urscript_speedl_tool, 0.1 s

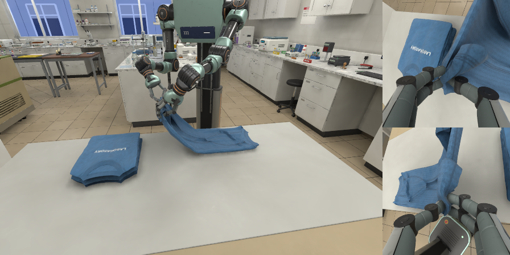R -174 372 1017, 46 75 -47, -89 39 -24, 0, tips 0 -8 143, 12 9 145, -12 7 145. L -142 370 800, -56 81 17, 78 45 43, 0, tips 0 8 143, 12 -8 145, -12 -10 145. Base. Camera 1412, -1 48 88, 100 1 0

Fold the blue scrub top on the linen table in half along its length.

speedl(in_tool([0.001, -0.020, 0.003, 0.00, 0.00, 0.00]), a=5) # right
rq_move(255) # right
set_thumb([0.000, 0.000, 0.000]) # right
set_index([0.000, 0.000, 0.000]) # right
set_middle([0.000, 0.000, 0.000]) # right
speedl(in_tool([0.002, 0.014, -0.015, 0.00, 0.00, 0.00]), a=5) # left
rq_move(255) # left
set_thumb([0.000, 0.000, 0.000]) # left
set_index([0.000, 0.000, 0.000]) # left
set_middle([0.000, 0.000, 0.000]) # left
set_base([-0.008, 0.013, 0.00])
